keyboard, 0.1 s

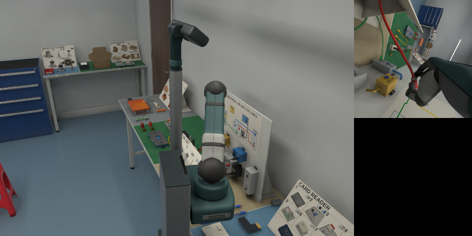R 242 900 1647, 65 49 57, -69 9 71, 1, tips 17 35 105, 18 57 108, 7 45 63. Base. Camera 2063, 0 44 90, 100 0 0

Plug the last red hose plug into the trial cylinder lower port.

> d12 r4 s17 i2 e2 j1 x1
